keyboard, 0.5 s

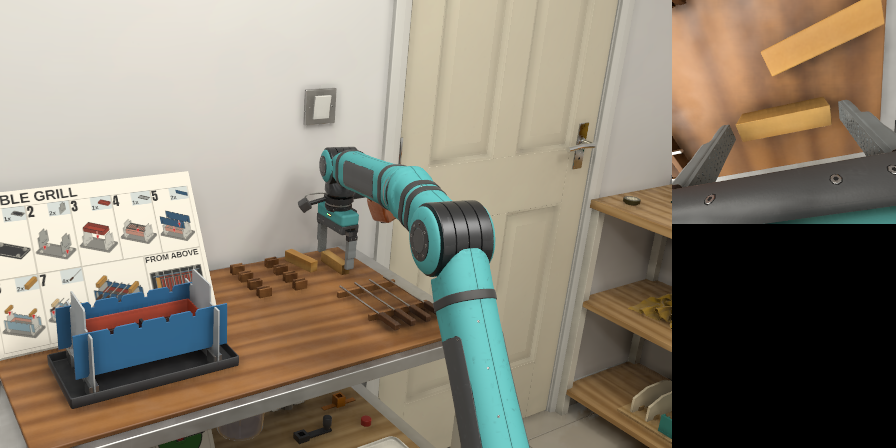R 37 700 1687, 0 100 0, -54 0 84, 110. Camera 742, 2 35 94, 100 -6 0

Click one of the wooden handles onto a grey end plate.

> f10 w1 e1
